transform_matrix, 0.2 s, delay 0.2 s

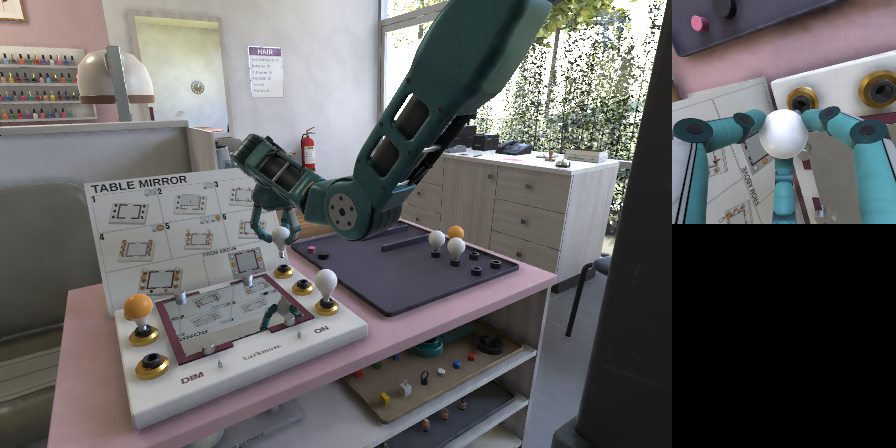R 622 48 133, 25 -15 -96, -69 67 -28, 37, tips 0 -27 151, 23 13 152, -23 13 152. Base. Camera -177 359 427, 82 -48 -30, -51 -86 -2
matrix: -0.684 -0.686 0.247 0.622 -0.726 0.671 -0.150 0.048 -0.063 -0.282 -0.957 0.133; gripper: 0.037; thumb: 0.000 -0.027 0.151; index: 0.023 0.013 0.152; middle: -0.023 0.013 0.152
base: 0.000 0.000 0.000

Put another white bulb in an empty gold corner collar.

matrix: -0.684 -0.687 0.247 0.621 -0.727 0.670 -0.150 0.047 -0.063 -0.282 -0.957 0.108; gripper: 0.022; thumb: 0.000 -0.016 0.147; index: 0.009 0.004 0.145; middle: -0.009 0.003 0.146
